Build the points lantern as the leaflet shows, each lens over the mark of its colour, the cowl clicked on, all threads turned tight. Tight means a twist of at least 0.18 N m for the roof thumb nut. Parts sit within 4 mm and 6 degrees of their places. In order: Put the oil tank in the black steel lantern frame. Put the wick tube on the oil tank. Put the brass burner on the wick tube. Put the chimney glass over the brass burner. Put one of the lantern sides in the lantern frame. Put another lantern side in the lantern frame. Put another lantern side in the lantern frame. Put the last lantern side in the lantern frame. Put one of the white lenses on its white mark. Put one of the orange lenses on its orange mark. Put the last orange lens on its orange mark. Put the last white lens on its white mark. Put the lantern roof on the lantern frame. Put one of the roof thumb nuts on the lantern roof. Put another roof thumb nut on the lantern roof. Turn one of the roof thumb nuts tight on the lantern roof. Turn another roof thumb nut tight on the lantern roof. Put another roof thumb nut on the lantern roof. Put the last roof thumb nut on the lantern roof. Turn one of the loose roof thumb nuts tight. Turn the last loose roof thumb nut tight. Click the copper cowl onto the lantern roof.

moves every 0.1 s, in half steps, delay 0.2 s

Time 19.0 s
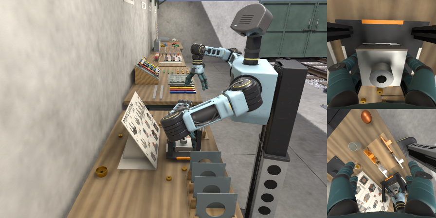C523 R549599574500600500578500438112t519434631i519566631m481566631r481434631e614560612 L525659500500600501600500499085t519551631i519450631m481449631r481550632e510593426

hold
hold
hold
L503488497500502500500
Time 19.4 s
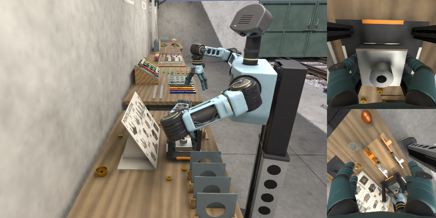C523 R549599574500600500578500438112t519434631i519566631m481566631r481434631e613560612 L525658500500600500600500499085t519551631i519450631m481449631r481550632e510593425

L504476499i500519500m500520500
L503476500
hold
hold
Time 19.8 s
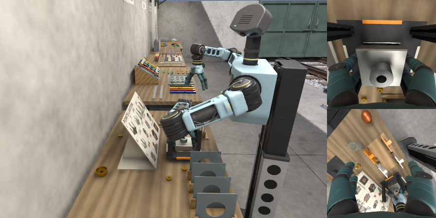C523 R549599574500600500578500438112t519434631i519566631m481566631r481434631e614560612 L525657500500600500600500498085t519550631i519449631m481449631r481550632e510593425

hold
L502498496
hold
hold
hold
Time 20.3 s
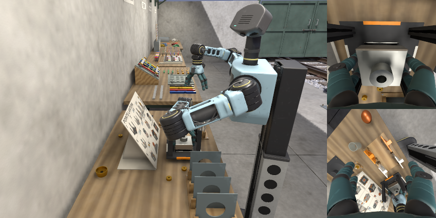C523 R549599574500600500578500438112t519434631i519566631m481566631r481434631e614560612 L525655500500600500600500498085t519550631i519450631m481449631r481550632e509592426

L501500499
L500504497
L500508497
L502510496
L503510497
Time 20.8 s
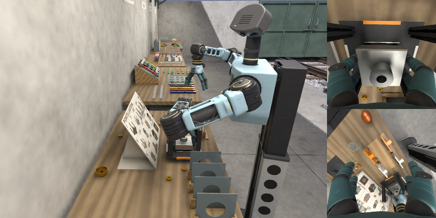C523 R549599574500600500578500438112t519434631i519566631m481566631r481434631e614560612 L525656500500600500600500498085t519550631i519450631m481449631r481550632e510592425

L501510499
L501510499
L501510499
L501510499
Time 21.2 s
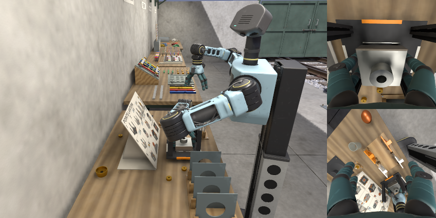C523 R549599574500600500578500438112t519434631i519566631m481566631r481434631e614560612 L525658500500600500600500498085t519550631i519450631m481449631r481550632e510593425

L501508499
L501498499
hold
L500498497
